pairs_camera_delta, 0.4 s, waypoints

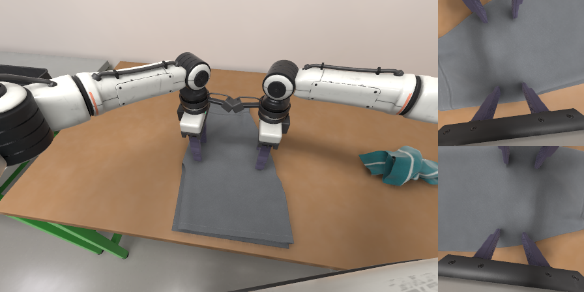R 124 30 607, 0 62 78, 17 -77 61, 60. L -58 6 624, -1 62 79, -16 78 -61, 61. Base. Head -9 52. Camera 1324, 0 -62 -78

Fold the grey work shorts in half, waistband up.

R: position x=+0 y=+3 z=+3 | L: position x=+0 y=+5 z=+7 grip=-4 | base forward=+0 left=+0 turn_left=+0.0
